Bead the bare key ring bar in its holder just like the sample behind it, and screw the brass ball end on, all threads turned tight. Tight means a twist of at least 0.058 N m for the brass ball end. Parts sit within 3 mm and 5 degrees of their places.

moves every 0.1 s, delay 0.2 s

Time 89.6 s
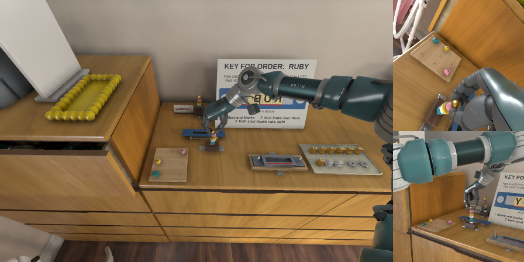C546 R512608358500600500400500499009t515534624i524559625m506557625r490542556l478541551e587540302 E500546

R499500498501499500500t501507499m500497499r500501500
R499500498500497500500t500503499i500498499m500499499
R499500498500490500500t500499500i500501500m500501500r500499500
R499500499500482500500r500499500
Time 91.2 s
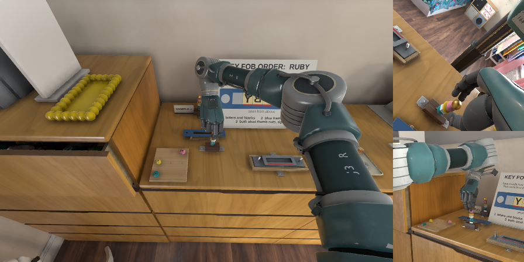C546 R512609357499600500524500403027t515526624i524568625m506568625r490540565l478539557e551546317 E500546

R499498499501443499500l500500502
R499499499501443499500l500500501e507479495
R499499499500443499500
R499499498500443499500
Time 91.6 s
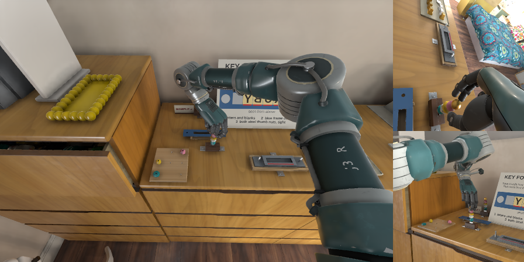C546 R512608358499600500586500449027t515526624i524568625m506568625r490540566l479539559e548538317 E500546

R498500498500444500500
R499500498500444500500
R499500498500444500500
R499499498500443499500
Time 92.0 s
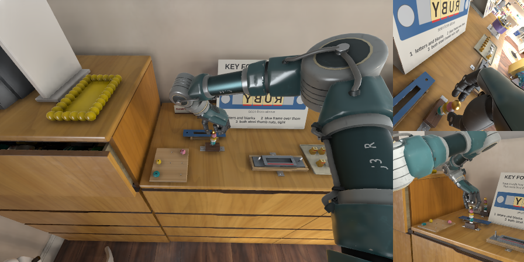C546 R512609358500600500597500525027t515526624i524568625m506568625r490540566l479539560e555530314 E500546

R498499499500443500500
R499499499500444500500
R500500499500444500500
R500500498500444500500
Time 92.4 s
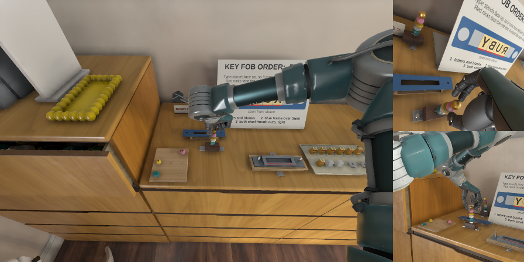C546 R512609358500600499542500591027t515526624i524568625m506568625r490540566l479539560e575527305 E500546

R499500499500449501500
R499499499500455501500
R499499500500462501500
R499499501501472501500e510501492
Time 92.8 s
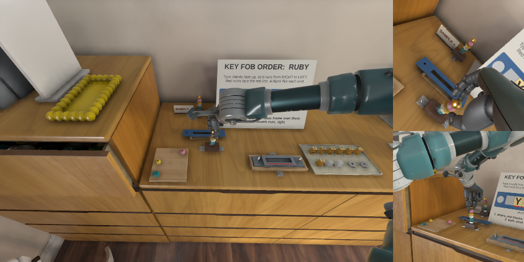C546 R512609357501600500470501595027t515526624i524568625m506568625r490540566l479539560e588530297 E500546

R500499501501483501500
hold
R499499499500498501500
hold
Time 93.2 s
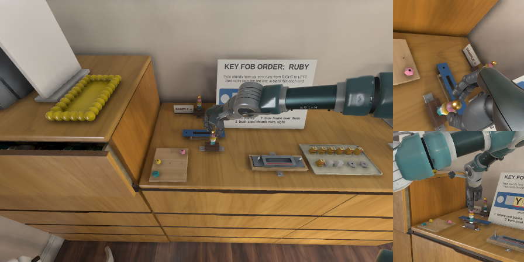C546 R512609358501600501440500580027t515526624i524568625m506568625r490540566l479539560e591530295 E500546

R499500499500500500500
Rt500501500i500498500m500499500
Rt500504500i500495500m500496500
Ri500495500
Rt500504500i500495500m500496500
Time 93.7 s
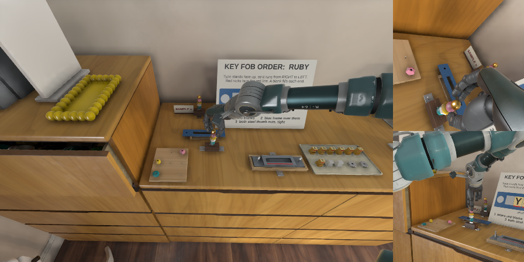C546 R512608358500600501438500578026t515526624i524568625m506567625r490540566l479539560e591530295 E500546

Rt500504500i500495500m500496500
Ri500495500m500496500
Rt500504500i500494500m500495500
Rt500499500i500499500m500495500
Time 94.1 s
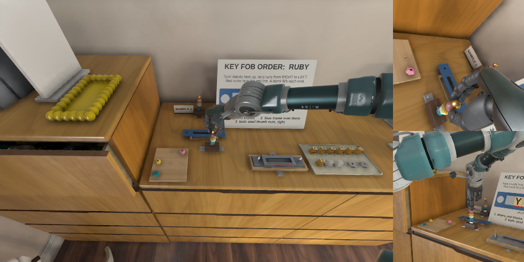C546 R512609358500600500438500578016t515531624i524561626m506563625r490540566l479539560e591530295 E500546

Rm500495500
Rm500495500
Rt500506499i499496499m500500499
Rt500509498i499495499m500500499r500500497l500501498
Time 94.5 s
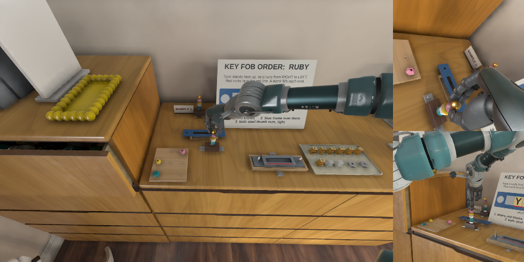C546 R512608358500600500438500578012t515530625i524559626m506557625r490540566l479539560e591531295 E500546

R499499499500501500500t500507498m500501499l501500497
R498500498499512500500t501506499m500498499e501507502
R498501497499527499500t501507498i499495498r500500497l500500498e501518506
R498501498500538499500t501508498i499494498m499496498l500500498e499526510
